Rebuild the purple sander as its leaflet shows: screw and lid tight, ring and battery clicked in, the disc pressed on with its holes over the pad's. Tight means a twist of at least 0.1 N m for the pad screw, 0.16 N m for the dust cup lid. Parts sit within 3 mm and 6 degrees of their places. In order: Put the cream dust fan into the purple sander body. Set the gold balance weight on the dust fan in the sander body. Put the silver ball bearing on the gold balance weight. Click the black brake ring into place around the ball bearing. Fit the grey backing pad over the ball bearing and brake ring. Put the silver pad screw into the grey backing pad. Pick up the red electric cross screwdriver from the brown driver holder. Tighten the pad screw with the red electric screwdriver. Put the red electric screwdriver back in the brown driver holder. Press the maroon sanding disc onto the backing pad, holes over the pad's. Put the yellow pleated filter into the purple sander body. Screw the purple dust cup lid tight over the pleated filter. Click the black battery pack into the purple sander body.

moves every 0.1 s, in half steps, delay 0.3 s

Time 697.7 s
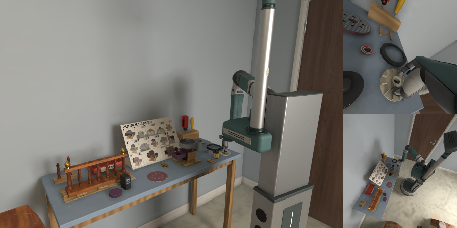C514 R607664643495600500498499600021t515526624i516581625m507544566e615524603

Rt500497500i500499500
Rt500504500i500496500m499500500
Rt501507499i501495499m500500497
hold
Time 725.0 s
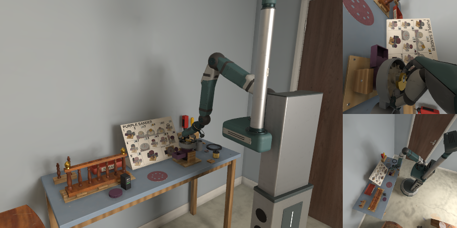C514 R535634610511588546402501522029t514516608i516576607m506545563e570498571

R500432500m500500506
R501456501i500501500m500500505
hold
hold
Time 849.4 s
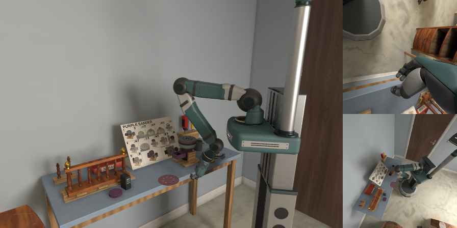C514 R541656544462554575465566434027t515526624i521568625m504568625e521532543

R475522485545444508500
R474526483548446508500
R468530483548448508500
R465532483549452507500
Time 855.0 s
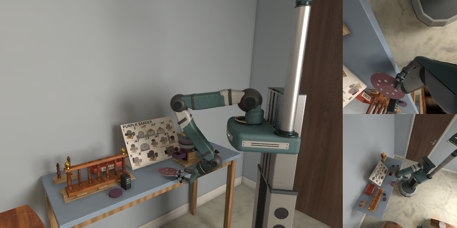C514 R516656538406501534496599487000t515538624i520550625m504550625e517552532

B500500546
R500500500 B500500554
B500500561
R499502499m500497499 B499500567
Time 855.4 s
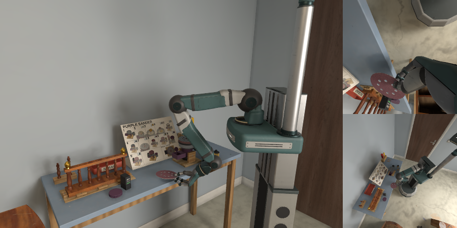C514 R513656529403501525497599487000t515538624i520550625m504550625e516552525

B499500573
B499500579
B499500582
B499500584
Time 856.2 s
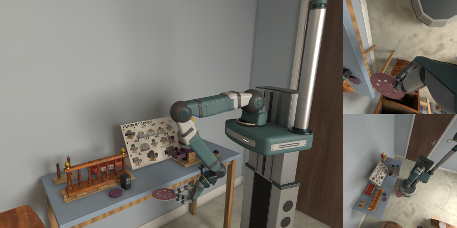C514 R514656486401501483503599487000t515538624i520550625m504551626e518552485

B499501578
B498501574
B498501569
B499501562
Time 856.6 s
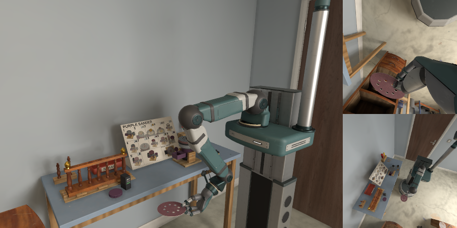C514 R522656462408501460506599488000t515538624i520550625m504551626e526552462

B499501555
B499501546
B499501538
B499501529
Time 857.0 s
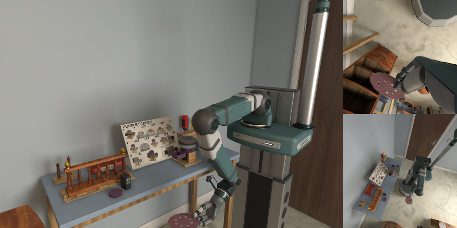C514 R534656445418500443508599489000t515538624i520550625m504551626e538552445

R499500501 B499501519
B500501510
B505501503
B515501499
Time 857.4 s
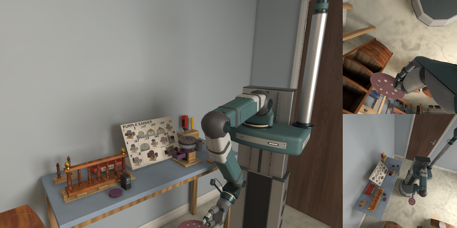C514 R541656438424501435509599490000t515539624i520550625m504551626e546552437

R499500499 B528501495
B542500490
B552500487
B560499489
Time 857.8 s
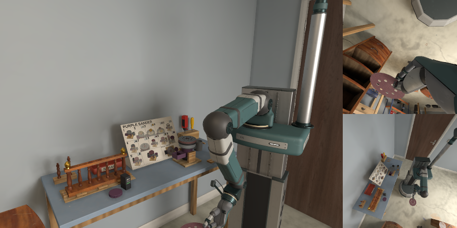C514 R541656433426500433509599490000t515539624i520550625m504551626e547552433

B564499490
B565498491
B563498492
B556498494
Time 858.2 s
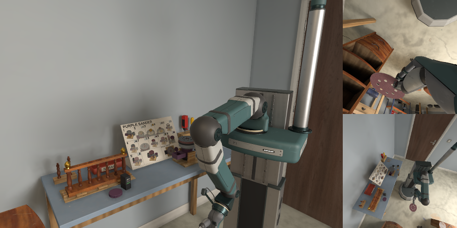C514 R526656415425500434509599490000t515538624i520550625m504551626e534552417

B547498496
B536498497
B523498499
B509498500
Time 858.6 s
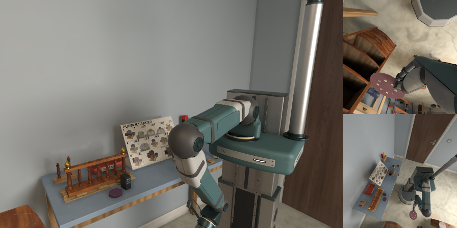C514 R510656396424501435509599490000t515538624i520550625m504551626e518552397

B501498497
B499498490
B500498481
B500498472
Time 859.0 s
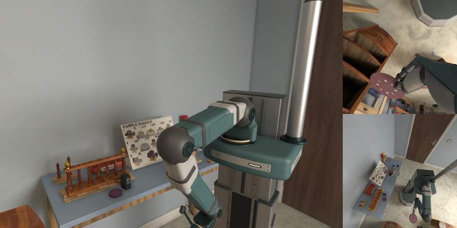C514 R504656390424501435509599490000t515538624i520550625m504551626e510552389

B500498464
R500500503 B500498456
B500498448
B500498441
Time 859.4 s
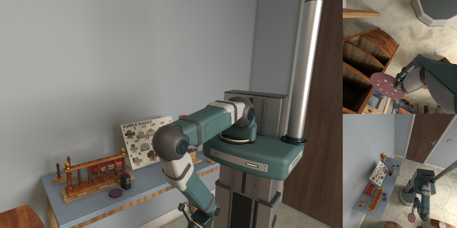C514 R499656396419501441508599490000t515539624i520550625m504551626e505552395

R499500501500500500500 B500498436
B500498431
B500498426
B500498422
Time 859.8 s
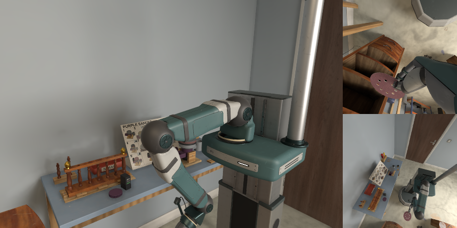C514 R491656408411501453507599489000t515539624i520550625m504551626e497552404

B499498418
B499498416
B499498414
B499498413
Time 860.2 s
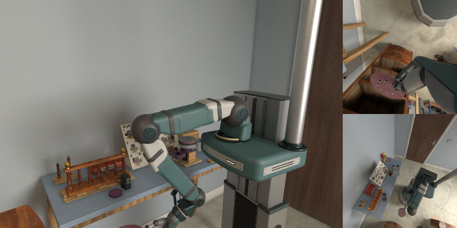C514 R481656429403501474504599487000t515538624i520550625m504551626e487552422

B499498413
B499498414
B499498416
B499498419
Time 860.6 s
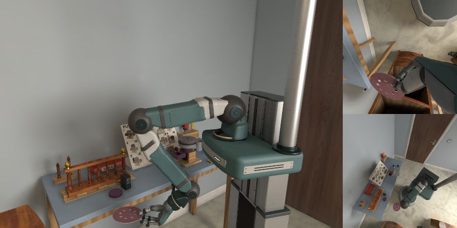C514 R476656454400501499501599487000t515539624i520550625m504551626e480552446

B500498422
B500498427
B499498432
B499498437
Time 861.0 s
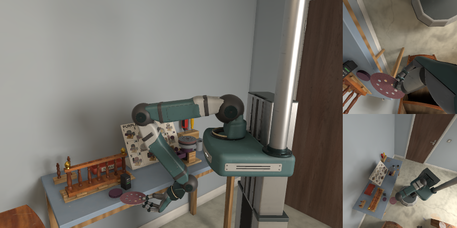C514 R477656479403500523497599487000t515539624i520550625m504551626e479552471

B499498442
B499498449
B499498457
B499498464
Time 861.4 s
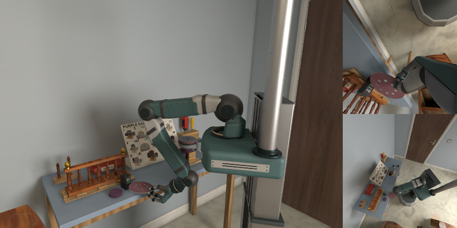C514 R482656498409500541495599488000t515539624i520550625m504551626e482552491

R500498500 B499498473
B499498482
R499500499 B499498490
hold
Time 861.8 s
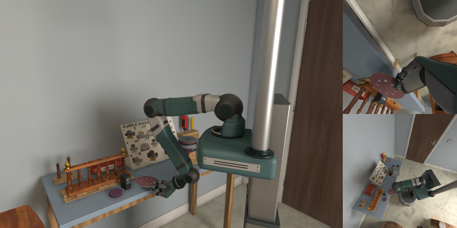C514 R487656510415501552494599488000t515539624i520550625m504551626e487552503

hold
hold
R507478510500504500500 B500500500
R514454522499508499500
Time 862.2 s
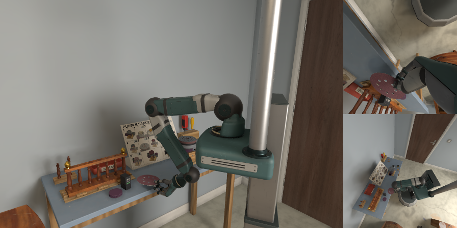C514 R487656512416501554493599489000t515539624i520550625m504551626e488552506

R525442539499516499500
R533440554499522499500
R541440563499526499500
R542446567499526499500
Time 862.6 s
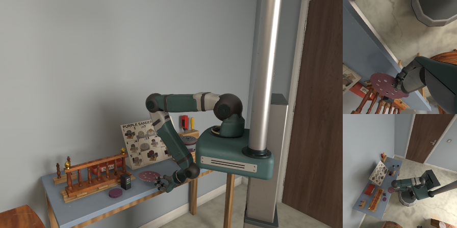C514 R490649516419502559494599488000t515539624i520550625m504551626e490544511

R542452570499526499500
R543454572497526497500
R545454573497528497500
R546456572497526497500
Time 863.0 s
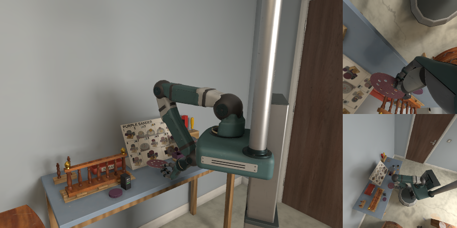C514 R498638528430503571493599488000t515539624i520550625m504551626e497533520

R546460575497526497500
R546462575497526497500
R547462576496526498500
R547464576496524498500
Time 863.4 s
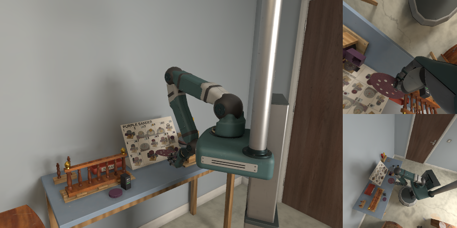C514 R507629544444507583493599488000t515539624i520550625m504551626e511517529

R549466577499524499500
R550468579499522499500
R550472579496522498500
R550476579496520498500
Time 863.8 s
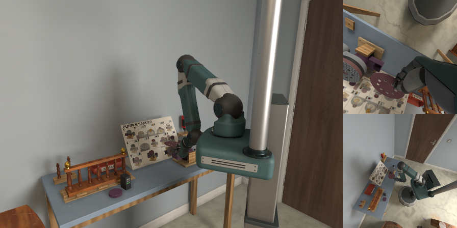C514 R517622560460510591492599486000t515539624i520550625m504551626e525503532

R550482579497520500500
R550490579497518500500
R542506564499514499500
R530520545499510499500
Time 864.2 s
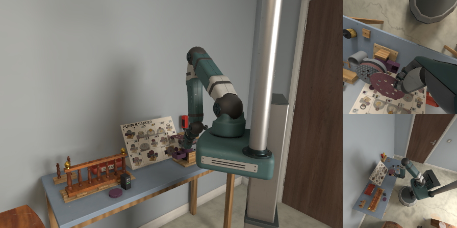C514 R527616576474512596491599486000t515539624i520550625m504551626e538493531

R516518523
R507508507
hold
hold
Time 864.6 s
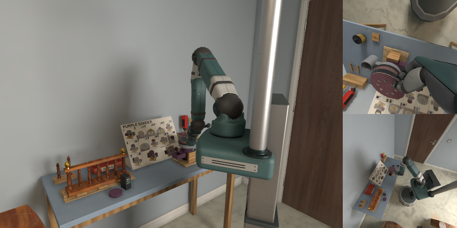C514 R535618588483513598490598485000t515539624i520550625m504551626e545494534

hold
Rt500509497i500494498m500496498
R499504501
R497514500
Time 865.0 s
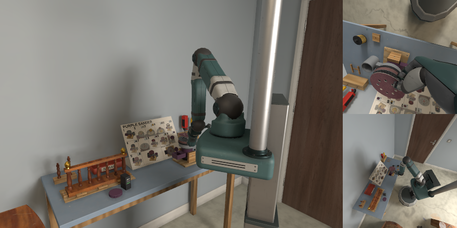C514 R536619588483513598490598485000t515539624i520550625m504551626e545495535

R497520500
R499518501
R500514500
R500514497
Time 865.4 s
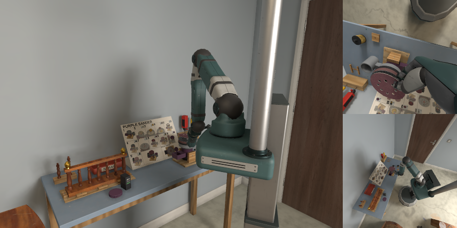C514 R535620589483513598490598485000t515538624i521550625m504550625e545496536

R499512499
hold
R500500500
hold
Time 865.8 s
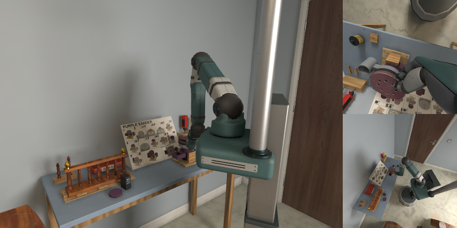C514 R535624588483513598490598485000t515538624i521550625m504550625e544499538

hold
hold
Rt500507498i500496499m501498499
Rt500502499i500499499m500499499
Rt500499500i500501500m500501500
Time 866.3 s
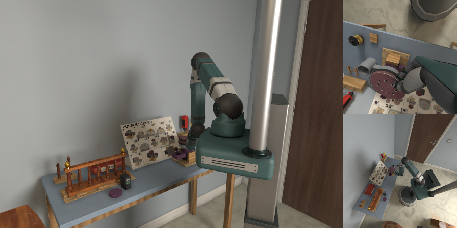C514 R535624589483513598490598485000t515538624i521550625m504550625e544500538

Rt500497500i500503500m500503500
Rt500496499i500507500m500505500
Rt500485499i501523500m500518499
Rt500487500i500522500m500516500
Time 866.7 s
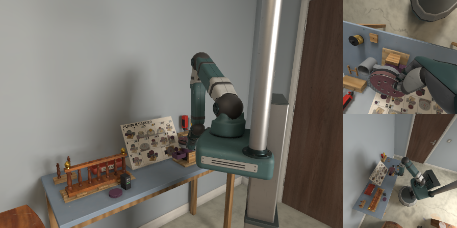C514 R535624589483513598490598485000t515536625i521548625m504551625e544500538

Rt500493501i500513500
hold
Rt500502500
R500500497
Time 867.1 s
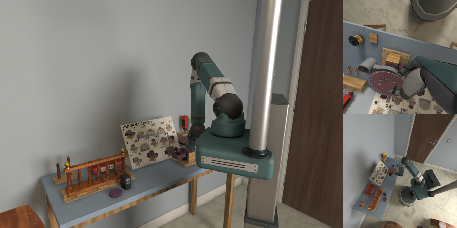C514 R535624589483513598490598485030t515523624i521569626m504568625e544500538

R501500486
R501500472500498500500
R500500465
R500500467500498500500
R500500479
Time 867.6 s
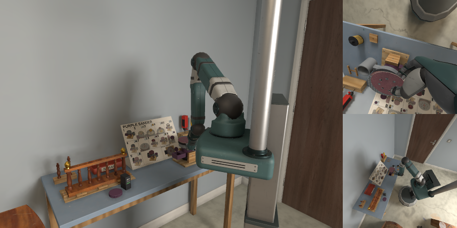C514 R535624587483513598490598485030t515524624i521570625m504569625e544500538

R500500492
hold
hold
R499488501496512514500t500494500i500506500m500506500
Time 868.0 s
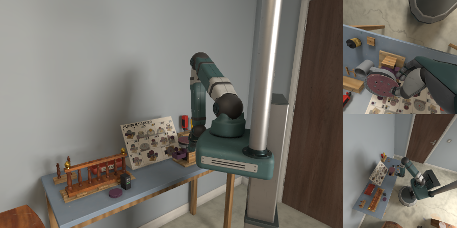C514 R535624581482513597490598485030t515525624i521570625m504569625e543500538

R496478501491526529500t500482500i500517500m500518500
R494470500488538540500t501478500i500521500m500522500
R494470500488542546500
R494470503486544547500t500492500
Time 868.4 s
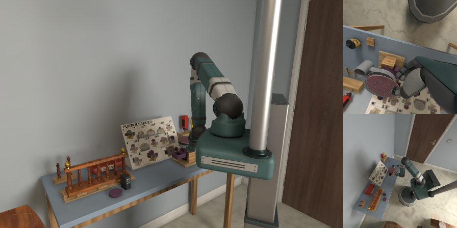C514 R535623581484514598487598484032t515523624i521571626m504571625e543499537

R493474504486546547500
R493474507485546549500
R493476507486546547500
R493476507486546547500
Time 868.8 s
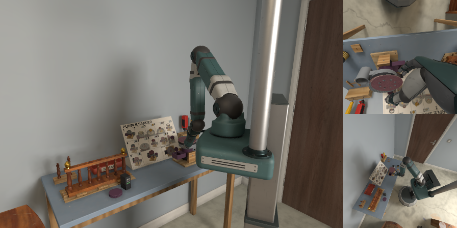C514 R535617581508521597453587485074t515502624i521591626m504592625e543491532

R494478508485546546500
R494478511485548546500
R495478513486548547500
R494480514486548547500
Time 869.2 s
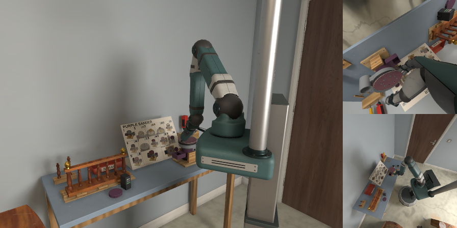C514 R535613582529538588423564498076t515501625i521592626m504593625e544485526

R494482517485548546500
R495486518485548546500
R495492521488548546500
R495498521488548546500
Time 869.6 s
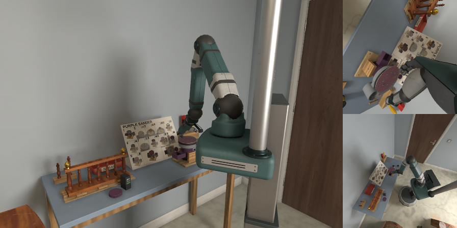C514 R534609584540558571409536522076t515501625i521592626m504593625e546480522

R495502521488548546500
R496506520488548546500
R498508518488548546500
R500512518488548546500
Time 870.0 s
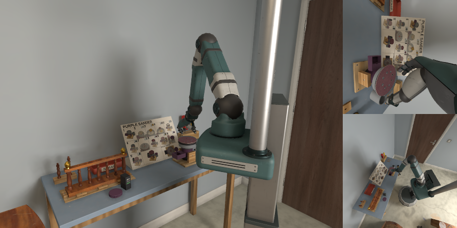C514 R533608587538578550414510551076t515501625i521592626m504593625e548479521

R500514518491548546500
R499518517491548546500
R501520516491546546500
R502520511492540539500
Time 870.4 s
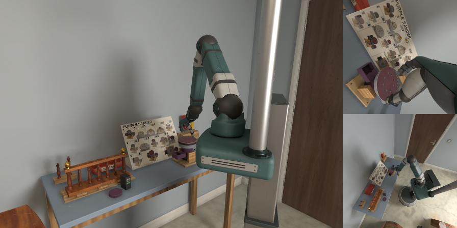C514 R532610591524592531437490577076t515501625i521592626m504593625e549481524

R502518509494530529500
R501510504498516515500
hold
hold
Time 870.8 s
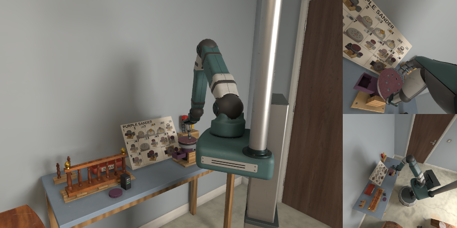C514 R531615593501598520470481594076t515501625i521592626m504593625e550485528

R500500500500500500500
hold
R493510501500498500500
R479526500500496500500
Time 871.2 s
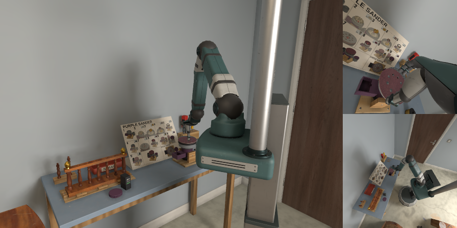C514 R531616594496598519478481596076t515501625i521592626m504593625e550487529

R476536500500494500500
R486534502
R497522506
R501510510
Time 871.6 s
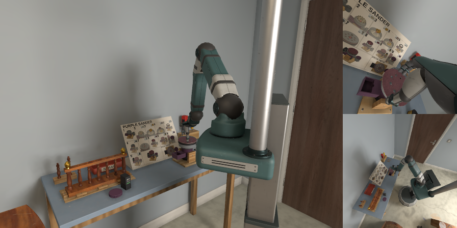C514 R529619594495598519477481595076t515501625i521592626m504593625e549489531

R502502514500502500500
R502500514
R504500513
R502500511
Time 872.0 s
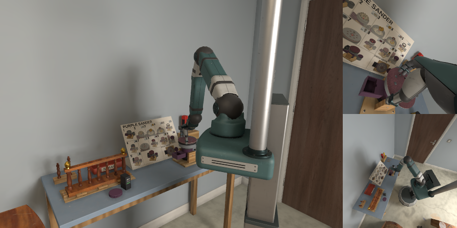C514 R528623596495598519476481595076t515501625i521592626m504593625e547493534

R501500513
R501500513500502500500
R502500514
R502498514
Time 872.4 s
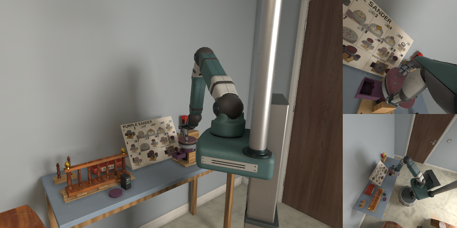C514 R528623598496598519477481595076t515501625i521592626m504593625e547494535

R501494507
R499488499
R503482500496500498500
R512482516487504498500
